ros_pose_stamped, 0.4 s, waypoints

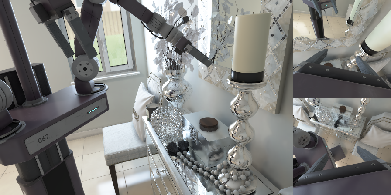R 270 -8 612, 9 32 -94, 98 -21 2, 110. L 488 451 493, 73 23 -64, 35 -94 5, 110. Camera 698 -363 672, -50 78 -37, 86 51 -10
right_pose: {position: {x: 0.2701, y: -0.0084, z: 0.6116}, orientation: {x: -0.766, y: -0.620, z: -0.138, w: 0.100}}
right_gripper: {position: 0.1100}
left_pose: {position: {x: 0.4880, y: 0.4506, z: 0.4929}, orientation: {x: -0.890, y: -0.170, z: -0.420, w: 0.051}}
left_gripper: {position: 0.1100}

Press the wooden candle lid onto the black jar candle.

right_pose: {position: {x: 0.2705, y: -0.0085, z: 0.5124}, orientation: {x: -0.766, y: -0.620, z: -0.138, w: 0.100}}
left_pose: {position: {x: 0.4885, y: 0.4507, z: 0.3933}, orientation: {x: -0.890, y: -0.170, z: -0.420, w: 0.051}}
